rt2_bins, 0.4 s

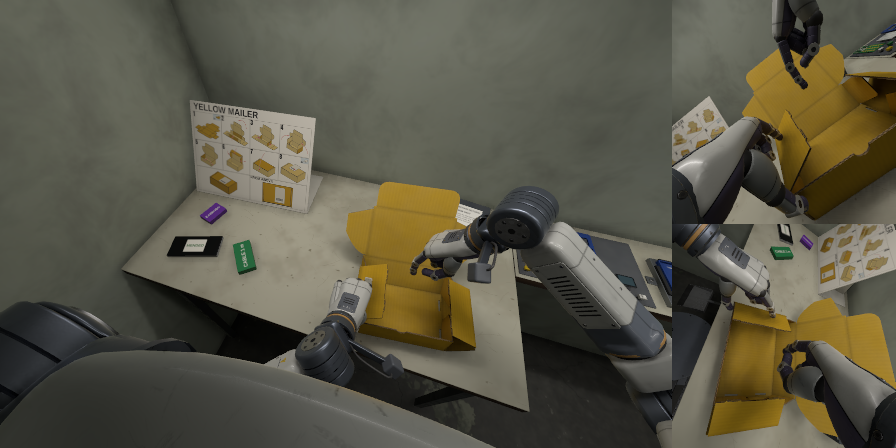R 426 -117 1030, -11 -30 -95, 35 88 -32, 0, tips 33 78 95, 29 110 121, 5 40 64, -10 37 58, -22 37 55. L 357 37 949, 34 -7 -94, -94 0 -34, 64, tips 16 9 122, 15 -97 126, 6 -44 74, -10 -40 66, -21 -39 60. Head 18 52. Camera 121 23 1534, 58 19 -79, 31 -95 0

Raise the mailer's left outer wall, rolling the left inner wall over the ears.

0 159 152 167 153 114 49 255 128 128 128 128 128 128 128 128 128 128 128 128 128 128 128 128 128 128 128 128 128 93 128 128 128 128 128 128 128 128 128 128 128 128 128 128 128 128 128
